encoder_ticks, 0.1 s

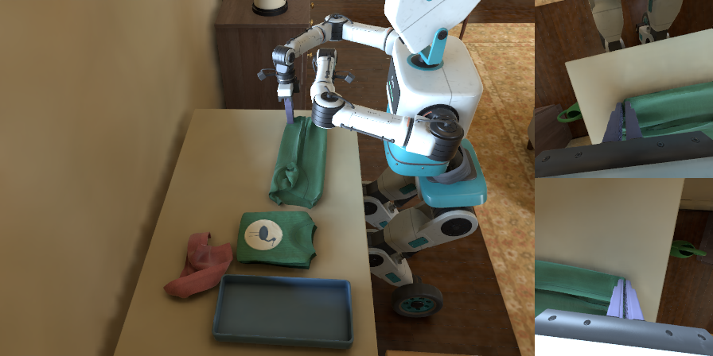R joints 85 38 -83 95 93 -94 -118, 464 -158 774, -9 7 -99, -8 -100 -6, 4. L joints 94 -15 -93 79 94 -90 90, 344 -146 776, 0 5 -100, 7 100 5, 7. Torso joints 206. Base. Camera 394 1130 1790, 9 -69 -72, -100 -9 -5
3014,2477,1105,3130,3101,981,702,4,3113,1880,993,2951,3120,1026,3068,7,206,0,0,2048

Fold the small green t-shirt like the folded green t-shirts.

3037,2447,1109,3106,3103,954,699,0,3128,1892,1016,2959,3131,1013,3077,2,206,0,0,2048
